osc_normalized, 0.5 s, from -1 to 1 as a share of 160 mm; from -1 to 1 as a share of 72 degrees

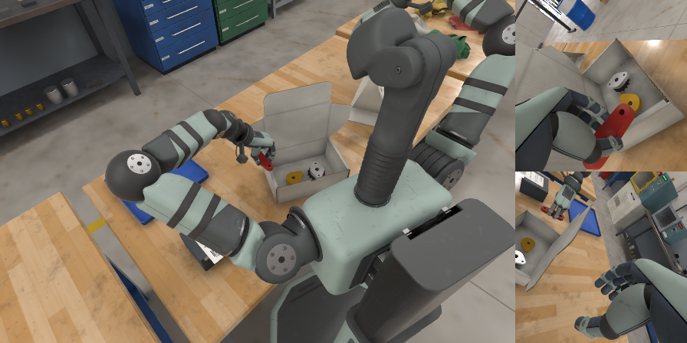R 438 -307 364, -1 0 -100, 50 86 0, 44, tips 12 12 105, 18 68 105, 3 68 105, -11 68 102. L 388 71 141, 1 1 -100, -2 100 1, 20, tips 13 -21 104, 19 -55 105, 0 -53 105, -8 -36 47. Base. Camera -174 327 814, 60 -25 -76, -45 -89 -7

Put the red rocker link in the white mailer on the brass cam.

[0.000, -0.008, -0.002, 0.000, 0.000, 0.000, -0.10, 0.000, 0.000, 0.000, 0.000, 0.000, 0.000, 0.000, 0.000, 0.000, 0.000, 0.000, 0.000, -0.149, -0.575, -0.118, -0.003, -0.001, -0.042, 0.87, -0.013, 0.007, 0.006, 0.000, 0.000, 0.000, 0.000, 0.000, 0.000, 0.000, 0.000, 0.000, 0.000, 0.000, 0.000]
